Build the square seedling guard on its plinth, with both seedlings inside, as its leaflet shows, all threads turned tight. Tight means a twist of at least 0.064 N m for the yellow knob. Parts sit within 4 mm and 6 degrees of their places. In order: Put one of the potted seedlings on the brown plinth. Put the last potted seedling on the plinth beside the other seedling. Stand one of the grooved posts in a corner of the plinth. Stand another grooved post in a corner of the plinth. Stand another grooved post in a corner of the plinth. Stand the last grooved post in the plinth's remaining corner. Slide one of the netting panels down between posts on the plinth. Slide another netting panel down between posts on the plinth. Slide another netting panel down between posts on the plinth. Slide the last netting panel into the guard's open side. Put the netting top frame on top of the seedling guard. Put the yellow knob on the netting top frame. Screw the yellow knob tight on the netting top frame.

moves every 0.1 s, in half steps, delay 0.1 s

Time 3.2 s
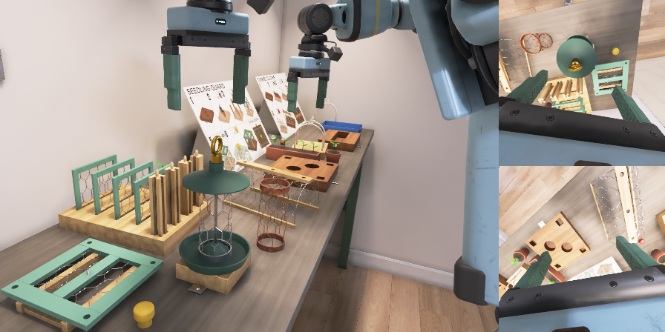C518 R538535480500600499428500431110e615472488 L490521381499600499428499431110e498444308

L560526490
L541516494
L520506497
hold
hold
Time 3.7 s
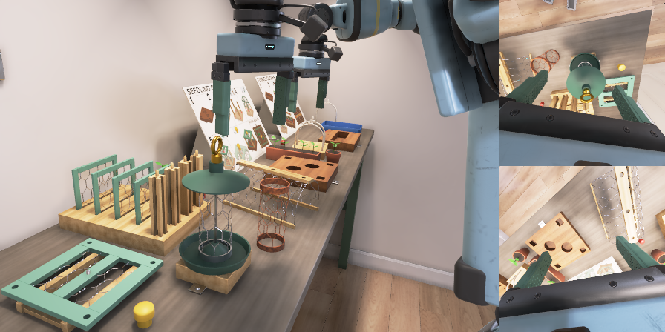C518 R538535480500600499428500431110e615472488 L502526379499600500429500430110e499444307

hold
B501499500
L500500500 B504495500
B508489500
B512484500
B516479500
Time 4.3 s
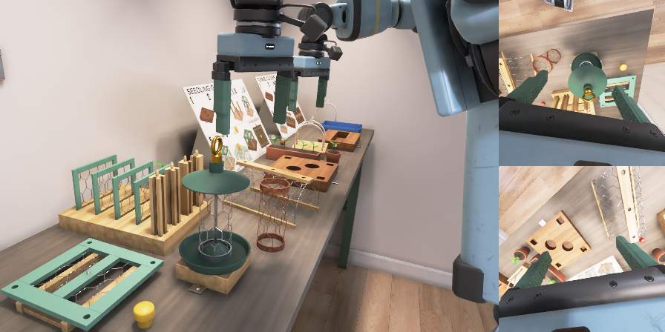C518 R539534483500600500428500431110e615472493 L503526382500600501428500430110e500444312

B520474500
B522470500
B524468500
B526466500
B527465500
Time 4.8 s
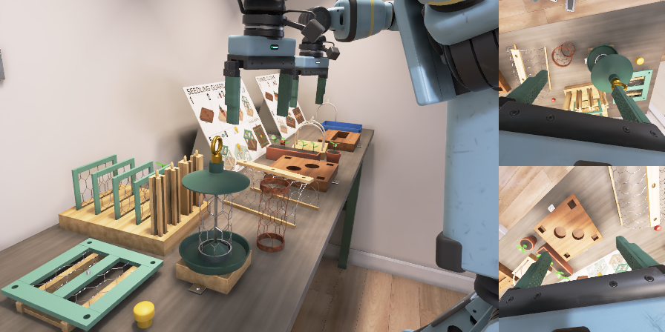C518 R542535503500600499428500431110e619472514 L506526402499600501428500430110e503444332

B527465500
B526465500
B525466500
B523469500
B521473499
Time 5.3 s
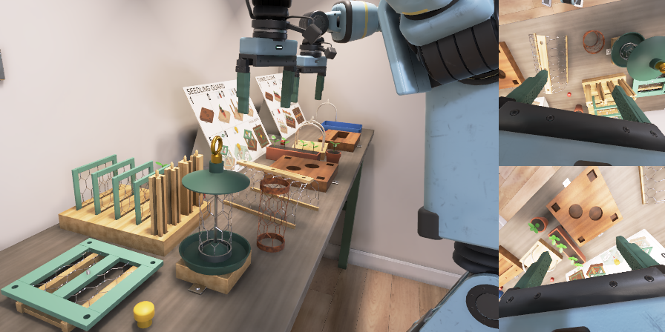C518 R546535527500600499428499431110e622472537 L510526426499600500428500430110e507444356

B518477499
B514481500
B511485501
B507491500
hold
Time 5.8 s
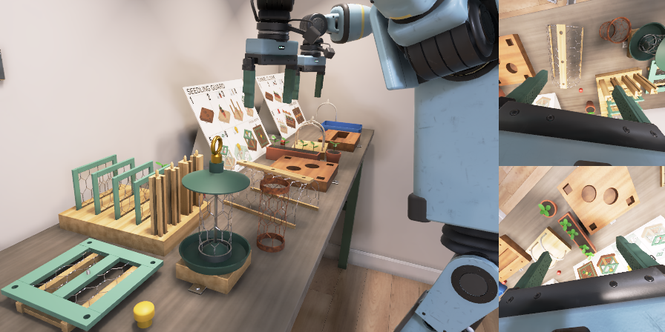C518 R548535541500600499428499431110e624472549 L512526440499600500428500430110e508444368

hold
hold
hold
hold
hold
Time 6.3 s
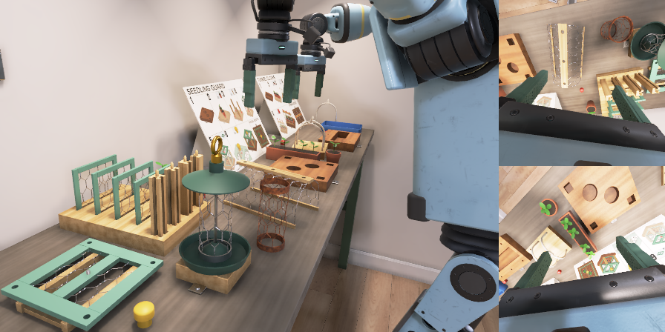C518 R548535540500600499428500431110e624472549 L512526440499600501428500430110e508444367

hold
hold
R514512499501496502466
R532526499504492505500
R550540500505488506500
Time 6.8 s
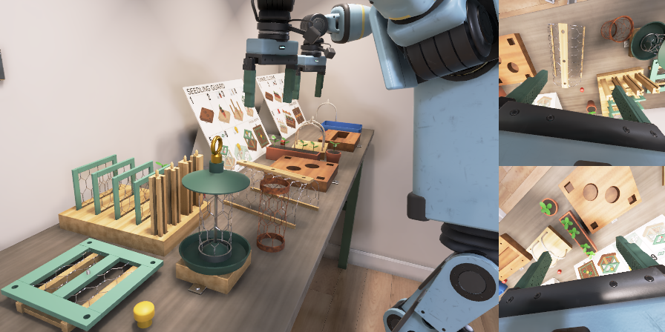C518 R550537541499600500429499430096e628472551 L512526440499600501428500430110e508444367

R560546500506486508500
R569554498506484508500
R570558497507482510500
R572560499507480510500e570518523
R569560498508482507500e565518516
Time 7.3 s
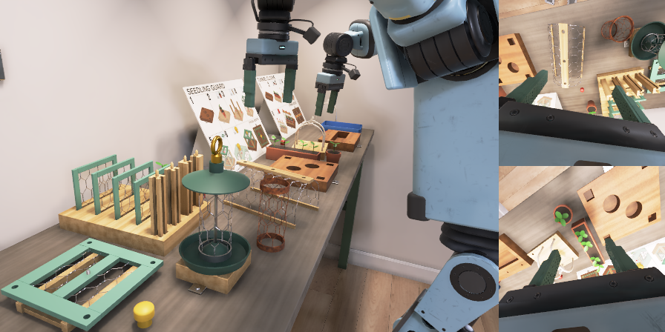C518 R568551540490599506440499420076e646477559 L512526440499600501428500430110e508444367

R553560498506486505500e547524512
R536558498504492505500e529526508
R520552500501496502500
R506530501
R500516500
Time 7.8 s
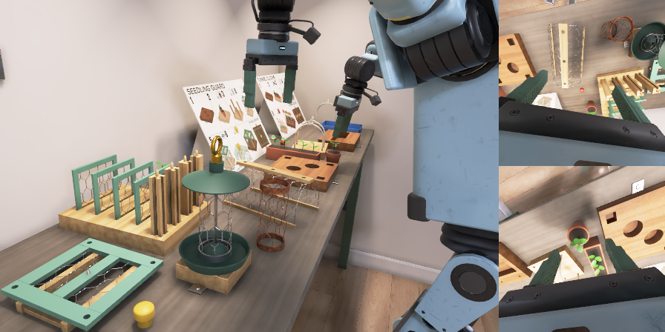C518 R578565540485599509448500414076e654484561 L512526440499600500428500430110e508444367

R500506500
hold
hold
R498520507
R495540514
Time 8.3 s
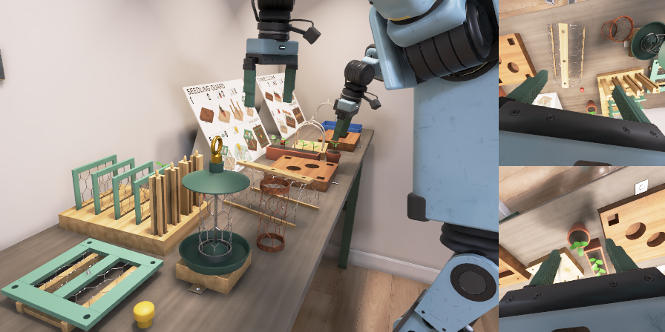C518 R578568540485599509448500414076e653485561 L512526440499600501428500430110e508444367

R494552515
R492550513
R494548509
R495542506e485518496
R495536504
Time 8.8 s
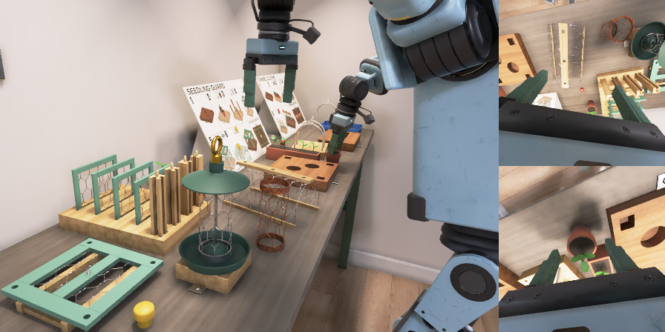C518 R577582543486599509448500414076e650492560 L512526440499600500428500430110e508444367

R494530502
R498518501
R500506500
hold
R500500500500500500474
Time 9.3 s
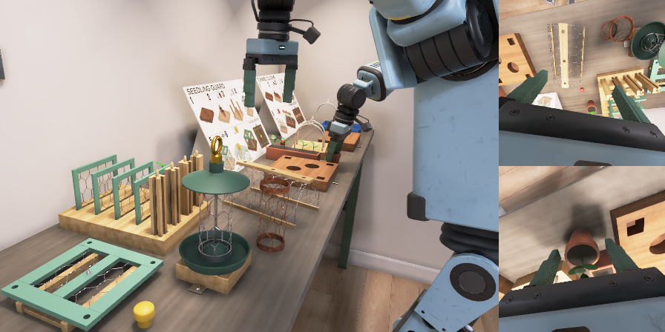C518 R576586544486599509448500414076e648494560 L512526440499600500428500430110e508444368

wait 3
R500498500500500500497
hold
hold
R500500500
hold
hold
R500480500
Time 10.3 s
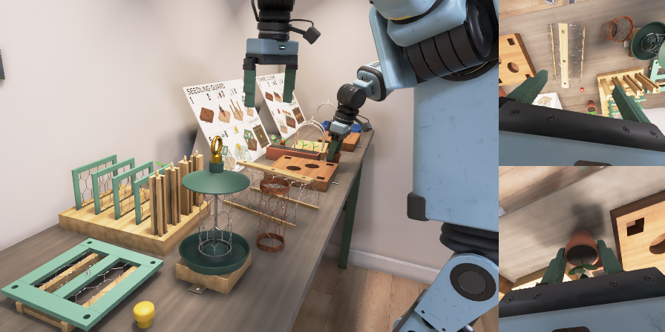C518 R576586544486599509448500414051e648494560 L512526440499600500428500430110e508444367

R500456497
R502434486500498500500
R503426470500496500500e507456500
R505442444500494500500
R500464420500492500500
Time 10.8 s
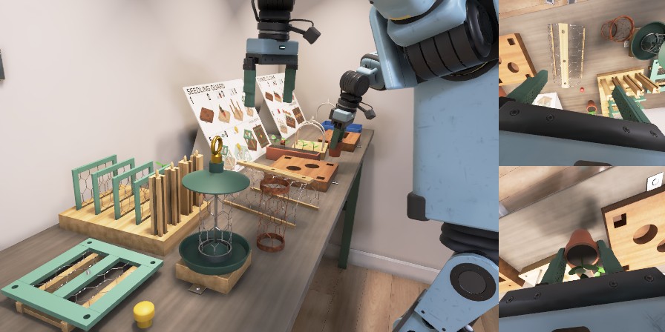C518 R576571539485598509450500413051e650486560 L512526440499600501428500430110e508444367

R479484416499490498500
R448490424500490500500e420496480
R426496441500492500500e408498471
R413496458500492500500
R420506470500492500500
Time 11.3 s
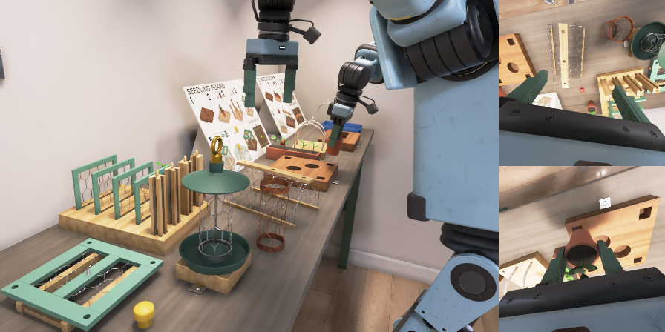C518 R564568520485599507457500410051e630485554 L512526440499600500428500430110e508444367

R437522480500494500500
R466528491
R488526497
R498516501
R500506500
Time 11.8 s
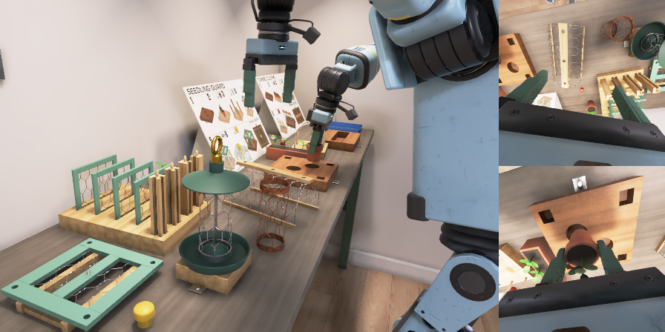C518 R553573516485599507461500408051e622490550 L512526440499600500428500430110e508444368

hold
hold
R502506503
R504512509499500498500
R503516510
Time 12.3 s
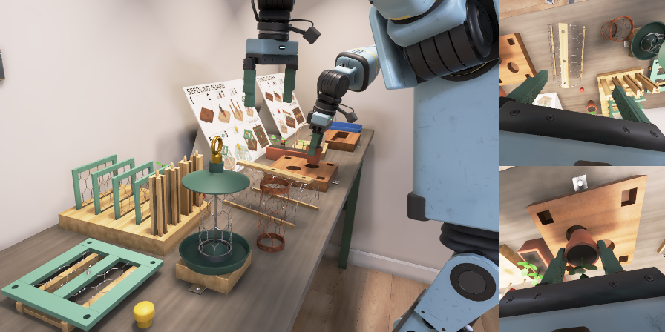C518 R553575517485599507461500408051e622491550 L512526440499600500428500430110e508444368

R500514510497500500500
R499514506
R500514503e496502498
R500518500
R500522500
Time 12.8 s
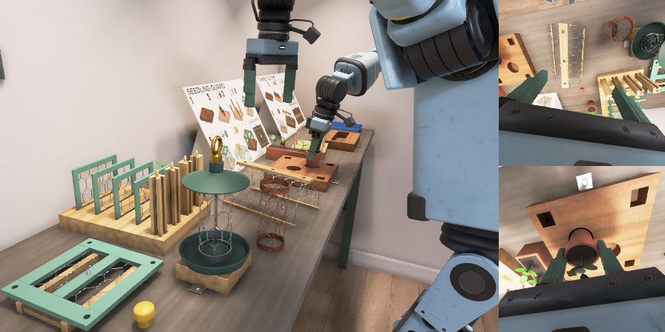C518 R553579518485599505461499408051e622493550 L512526440499600500428500430110e508444368

R502526499
R500524500
R500514500
hold
hold
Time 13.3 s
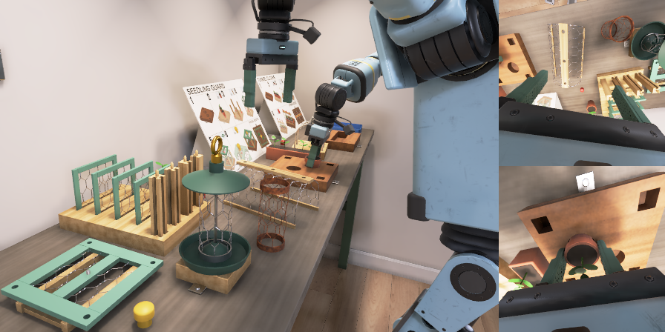C518 R553584518485599505461499408051e622496550 L512526440499600501428500430110e508444367

R500502500500500500515
hold
hold
hold
R500488500
R500468500
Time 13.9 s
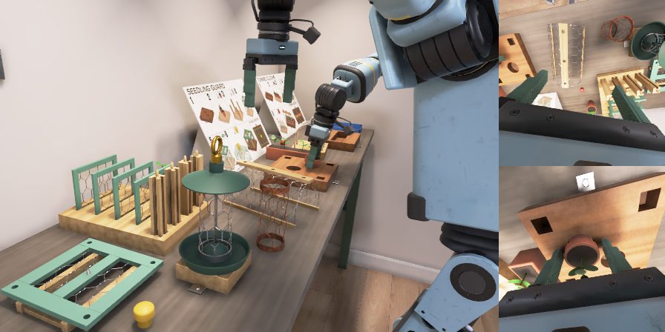C518 R554584518485599505461499408066e622496550 L512526440499600500428500430110e508444368

R500444500
R500422500e509450506
R514412505500502500500
R534414512499506498500
R557428522496510495500
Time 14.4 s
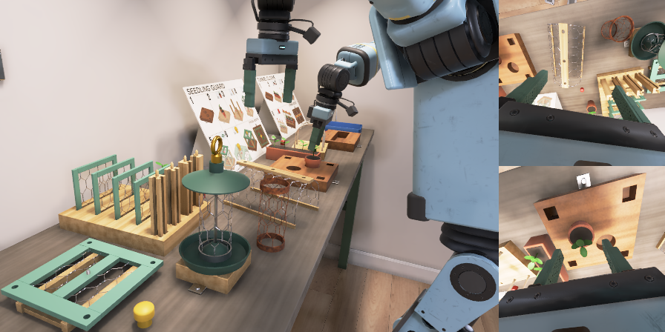C518 R555565519485599506460499409066e628484553 L512526440499600501428500430110e508444367

R574440529495514494500
R584450532495516494500e582464523
R586452531496516495500
R586450531498514494500
R587452532497514492500
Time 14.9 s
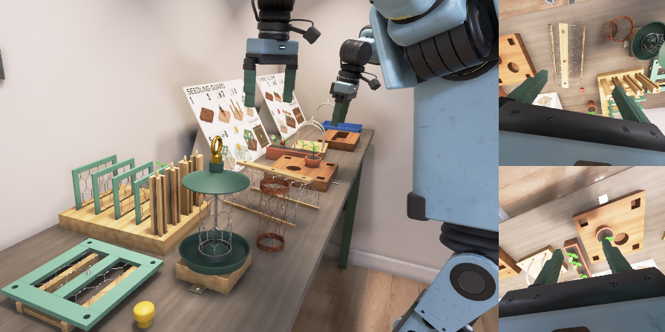C518 R577549526490599504448498415066e651475559 L512526440499600501428500430110e508444368

R585452534495516494500
R585452534495516494500
R585450534497516492500e592484493
R584450532497516492500
R580454530498514494500
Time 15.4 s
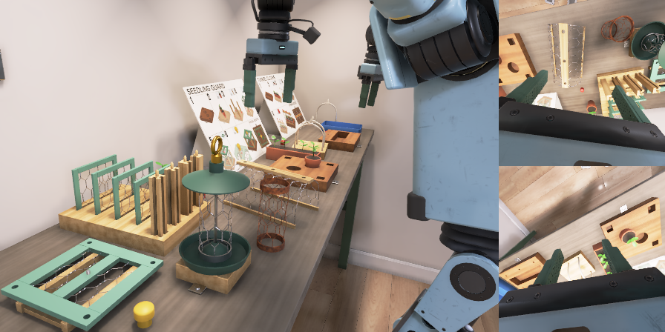C518 R600536535496600501436498423066e677472558 L512526440499600500428500430110e508444367

R574458529498512494500
R560466523498512494500
R540476517499508496500
R523488510500504497500
R508496504
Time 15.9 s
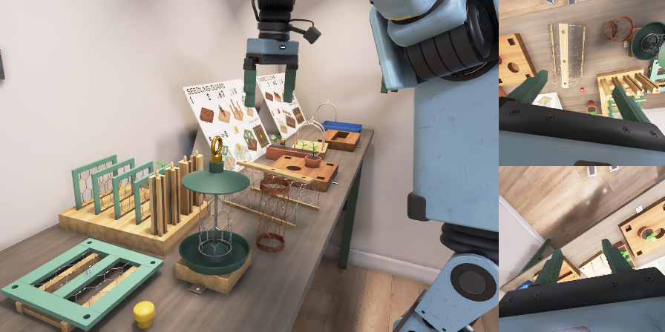C518 R616526541499600500429500430066e692474555 L512526440499600501428500430110e508444367

hold
hold
hold
L497500500
L492498496500496500500
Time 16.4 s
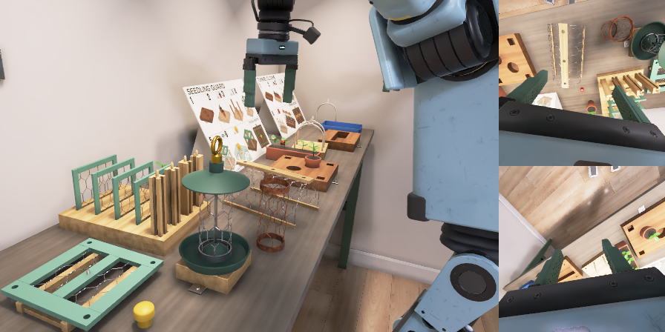C518 R617526542500600500428500430066e692474555 L512526440499600500428500430110e508444367

R500500500 L488496491503494500500
L484494489503492500500
L480494487503490500500e506502478
L476492485504490502500e508504474
L474490482506488501500e509510466
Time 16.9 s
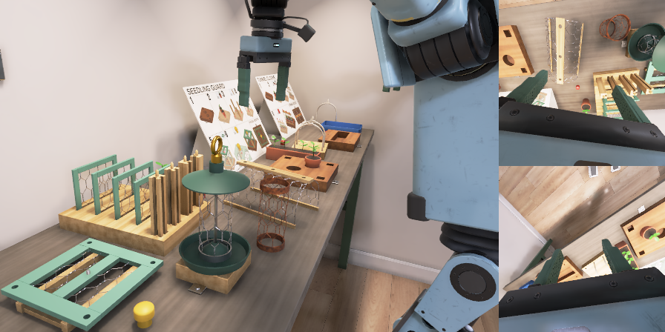C518 R617526542500600500428500430066e692474555 L507524437498600503434502425110e509446362

L473494478504486499500e506516465
L469492476507484500500e508518461
L468492474507482500500e510520457
L470496473508482497500e509526458
L471500472509482496500e508534457
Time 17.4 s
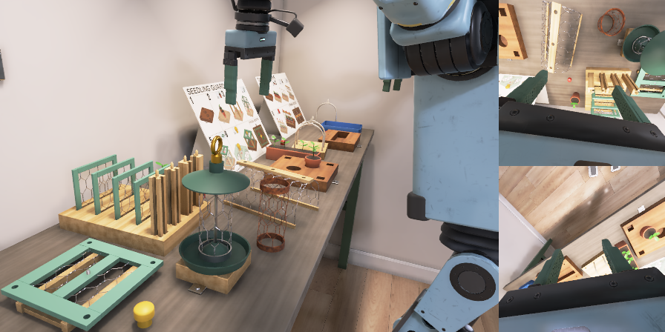C518 R617527542500600500428500430066e692474555 L499522430499600510447508416110e512452351

L472500473510482497500
L474506475509484496500
L475510476510484493500
L480512480510484490500
L485516486510486490500e500556473
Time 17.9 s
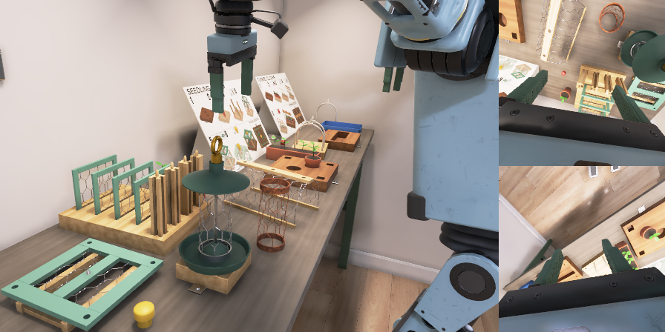C518 R617526542500600500428500430066e692474555 L492524424503598520461520410110e513464339

L487520492512488489500e498562477
L492524499510492487500e492566486
L495526506510494487500e491564492
L498528514510496487500e487566502
L504528525509498488500e481564512
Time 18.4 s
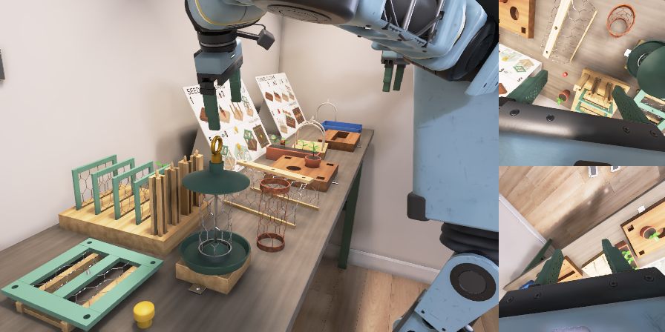C518 R617526542500600500428500430066e692474555 L490531424513594531472533410110e511482336

L507524532507502490500
Re500498500 L512528539506506488500e476562528
L513524548506508488500e474554535
L515516554504510492500e471544544
L518512554502512493500e472536549
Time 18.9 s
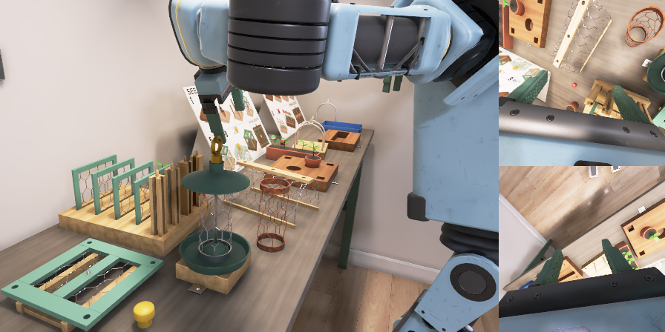C518 R616526542500600500428500430066e692473555 L493537436524590535470541414110e504497344

L522512556501514494500e471530554
L523508560499516498500e470522560
L524504559497516500500e471512564
L523500558497516502500e474504565
L522498553494518505500e474496565
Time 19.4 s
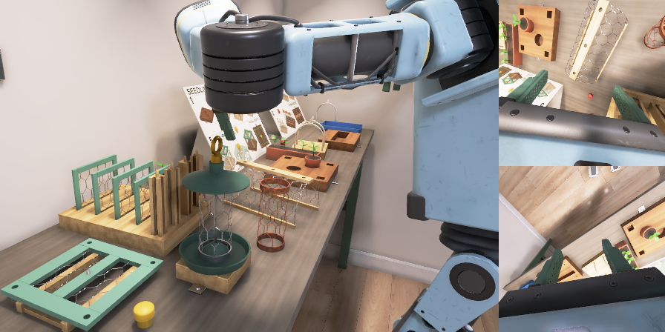C518 R617526542500600500428500430066e692473554 L499539452531591529459541418110e496502361

L521494552493518508500e476488565
L518492547493516510500e480482563
L517490542491516512500e483476560
L516490538491514512500e487472560
L511486534492512513500e491468554
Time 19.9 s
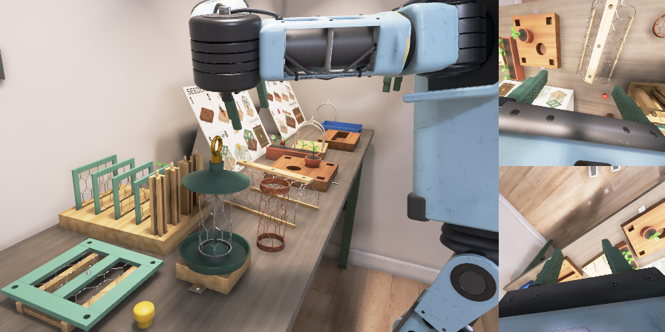C518 R617526542500600500428500430066e692473555 L504536464526595517443529423110e491497379

L507486530491512514500e493466550
L505490526491512514500e494466549
L504484525492510516500e498464544
L502484519492508516500e502464539
L499486516492506513500e502466533
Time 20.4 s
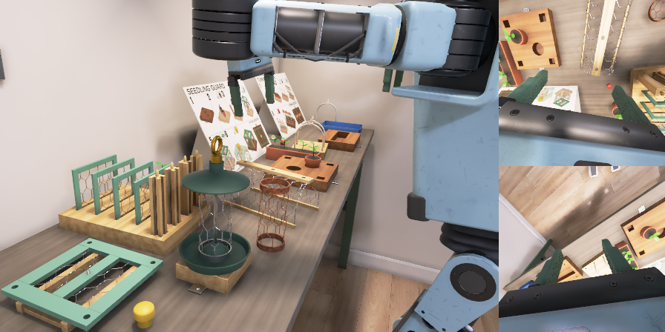C518 R617526542500600500428500430066e692473555 L505532471513599507432514428110e490487391

L498488514492506513500e502468529
L498490511494504512500e504472525
L497488510496504511500e504476519
L496488505496502508500e504478515
L498496504495502506500e502486513
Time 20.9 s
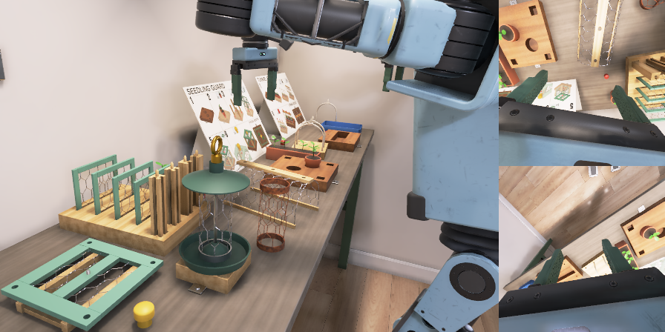C518 R617526542500600500428500430066e692473555 L504529474503600501429503430110e491480398

L498494504496502505500
hold
hold
hold
hold
L483510498501504502466
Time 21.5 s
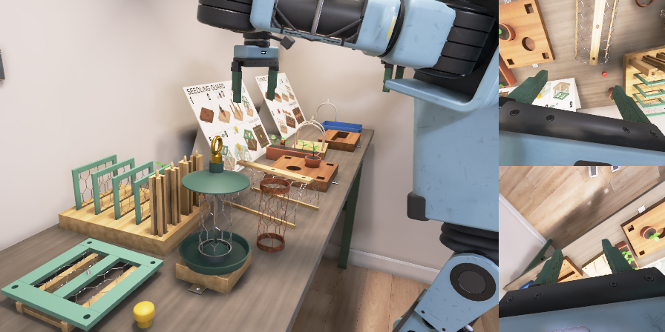C518 R617526542500600500428500430066e692473555 L504529474500600500428500430110e491479399

L464524495501508502500
L444536492500514500500
L431544492500518500500
L424550489500520500500
L420552487500520500500e497520490
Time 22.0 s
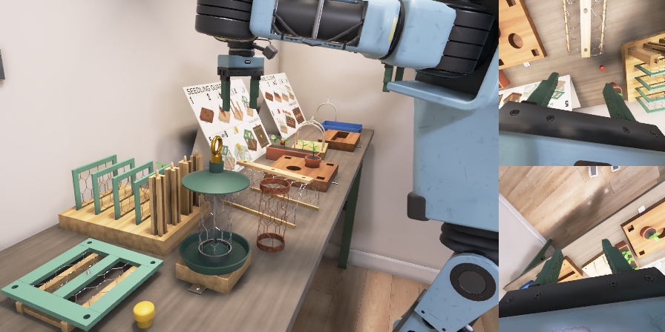C518 R616526542500600500428500430066e692473555 L491537473500600500420500439076e490485396

L416554488501522502500e498518494
L416554488501522502500
L419552488501522502500
L419554488501522502500
L417554490500522503500
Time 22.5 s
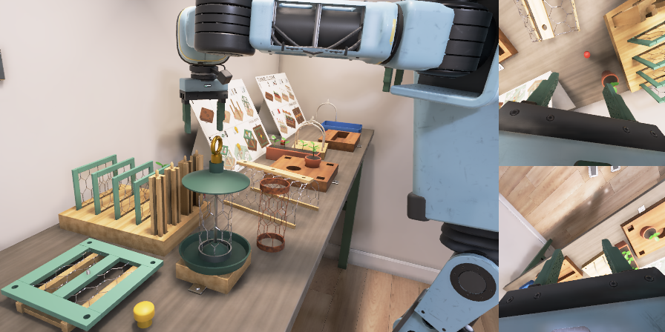C518 R617526542500600500428500430066e692473555 L468552470500600500410500457076e490491396

L419552488498520501500
L428546491500518500500
L438540491501516502500
L454528495501512502500
L470518497501508502500
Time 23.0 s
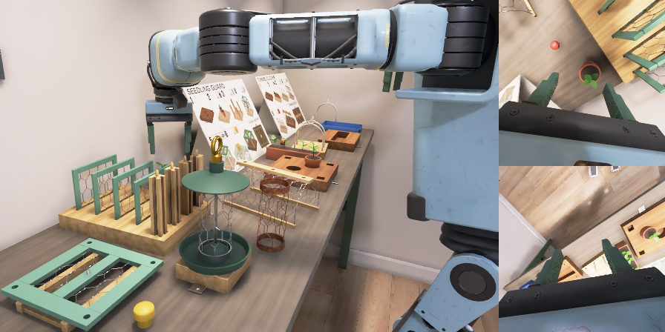C518 R616526542500600500428500430066e692473555 L449565467500600500404500473076e491498404

L487508500
hold
L500500500
hold
L500504500
L500520503
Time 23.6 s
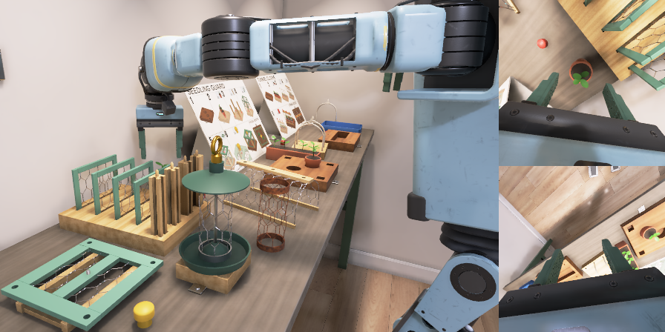C518 R617526542500600500428500430066e692473555 L446566466500600501403500475076e491499405

L499538506
L499548506497502500500e507518522
L500548503e508518521
L500546503500500500500e508520514
L498540501e507520512
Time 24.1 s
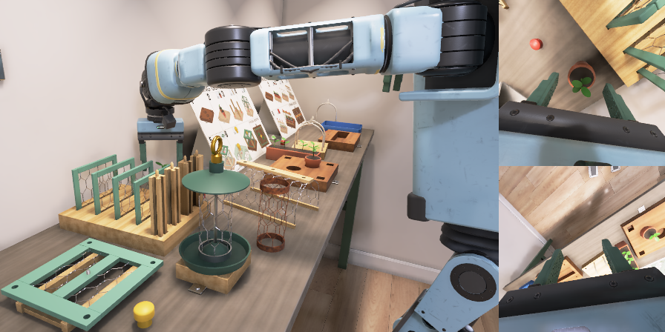C518 R617526542500600500428500430066e692473555 L446577467500600500403500476076e493504410

L502538499
L500528500
L500516500
L500506500
hold
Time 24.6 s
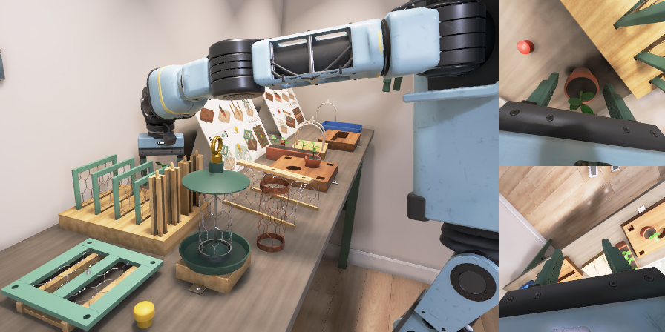C518 R617526542500600500428500430066e692473555 L446585467500600500403500476076e494507412

L500500500500500500474
hold
hold
hold
L500500500500500500497
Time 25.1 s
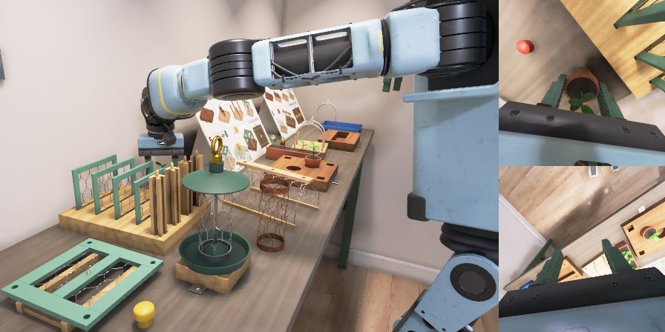C518 R617526542500600500428500430066e692473555 L446585468500600500403500476051e494508412

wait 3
L501480502
L505458504500502500500
L522446519500510500500
L544450535500516500500
L561458552500524500500
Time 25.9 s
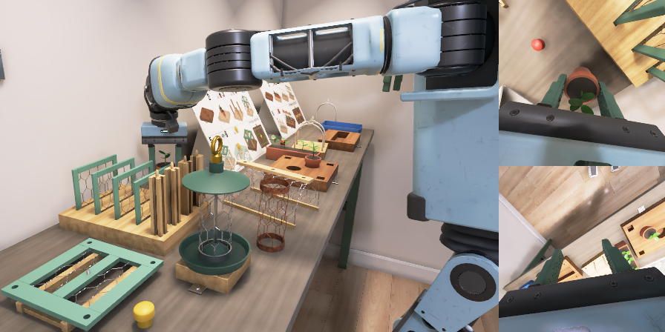C518 R617526542500600500428500430066e692473555 L451575472500600500402500483051e493502409

L573468560500528500500e502478516
L580476560500530500500e504482522
L581476554500528500500e506484521
L586480548499526498500e504488519
L590480543500524497500e503488518
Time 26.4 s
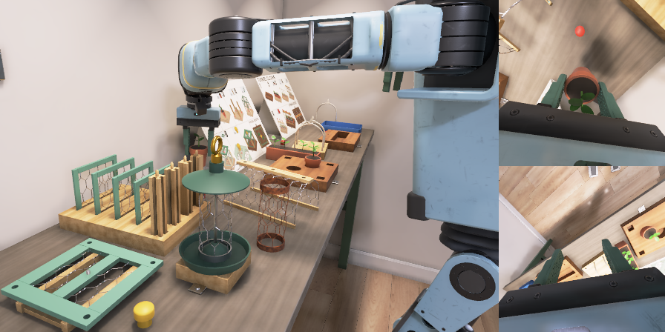C518 R616526542500600500428500430066e692473555 L472567487499600500400499509051e494498414

L593480538502524499500
L594478535500522500500
L596482528499522498500
L596484525500522500500
L597482522500520500500e508488524
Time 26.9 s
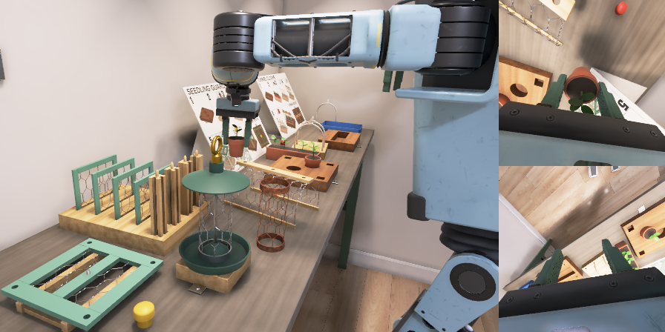C518 R617526542500600500428500430066e692473555 L498563495499600500405499530051e495495419

L597484520499518498500e510486530
L599484518499518498500e512490533
L597486520502518499500e516494535
L583500518502516499500e518502534
L565518514500514500500e517510532
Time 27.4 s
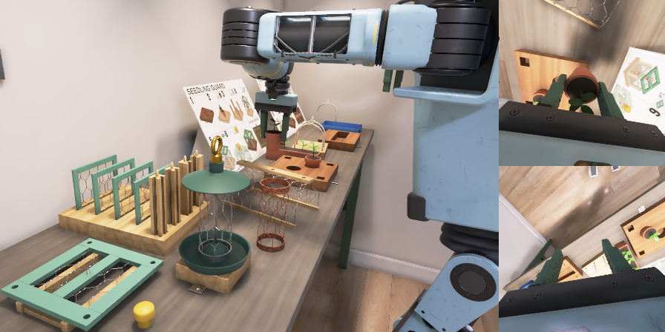C518 R617526542500600500428500430066e692473554 L524559500499600500411499546051e499493428

L539532506e511516522
L514528502
L501514502
L500506500
hold
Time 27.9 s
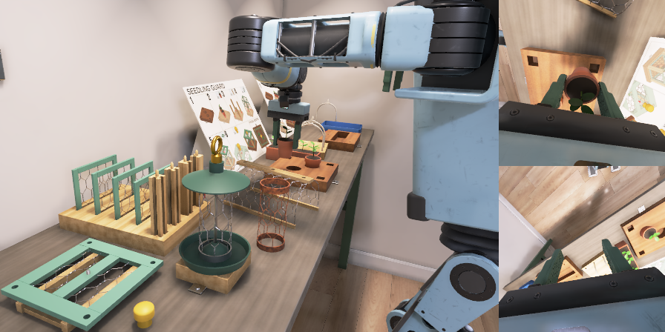C518 R617526542500600500428500430066e692473555 L529565501499600500413499549051e501496431

hold
B498498503
L500500500500502500500 B494491512
B489482524
L506498501500500500500 B485477530
B485478529
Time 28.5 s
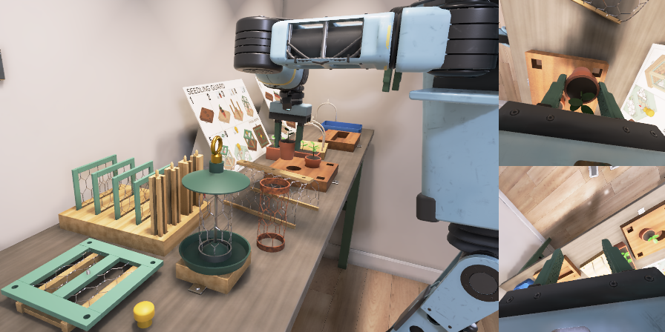C518 R617526543500600500433500426066e692473560 L532565497500600500410500544051e508496425

B490485521
L494500499 B496494509
hold
hold
hold
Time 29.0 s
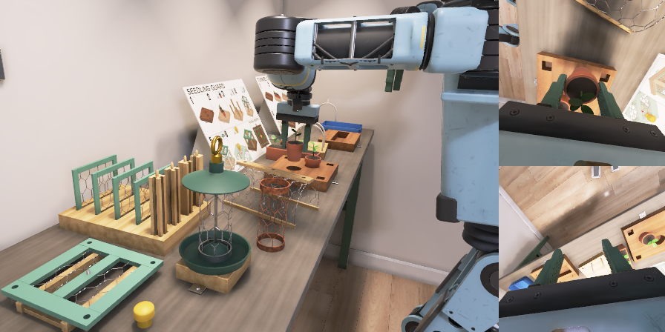C518 R617526543500600500436500424066e692473564 L534565494500600500409500540051e513496422

hold
hold
hold
L499500503
L502500515
